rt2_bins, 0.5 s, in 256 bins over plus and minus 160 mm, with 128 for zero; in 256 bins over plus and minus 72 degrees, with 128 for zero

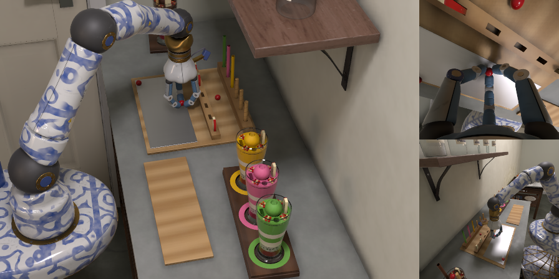R 448 305 873, 1 0 -100, -2 -100 0, 12, tips 0 -15 146, 13 7 146, -11 7 146. Base. Camera 207 -1151 2053, 16 73 -67, 98 -21 0

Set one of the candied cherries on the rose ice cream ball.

0 145 60 172 130 119 121 255 128 128 128 128 128 128 128 127 128 128 128 128
